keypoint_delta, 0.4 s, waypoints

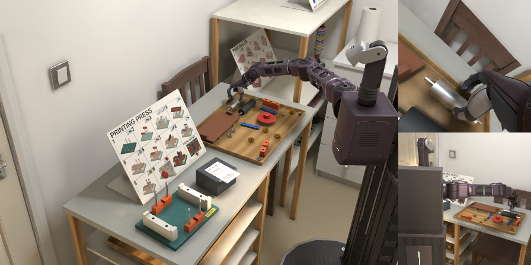R 186 1101 1990, -1 100 0, -84 -1 54, 41, tips 13 14 104, 20 67 105, 5 67 105, -8 34 55, -18 33 50. Base. Camera 1153, 0 55 84, 100 0 0

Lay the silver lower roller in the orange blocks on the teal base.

R499522500505500497497500501t499497500i500501500m500501501r500500501l500501500 B500500500
